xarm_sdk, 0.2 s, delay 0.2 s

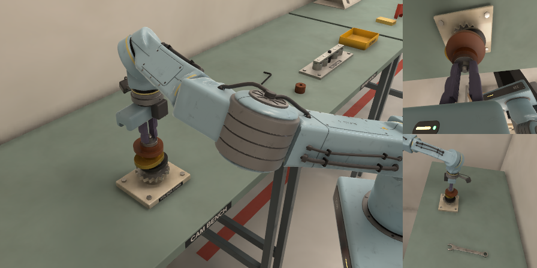R 624 -36 145, -1 0 -100, -46 -89 1, 16. Camera 394 638 639, 14 -80 -58, -99 -17 0
arm.set_servo_cartesian([623.9, -36.1, 145.0, 179.5, 0.4, -27.3])
arm.set_gripper_position(188)

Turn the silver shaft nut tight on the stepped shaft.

arm.set_servo_cartesian([623.5, -34.3, 146.0, 179.4, 0.3, -29.0])
arm.set_gripper_position(309)
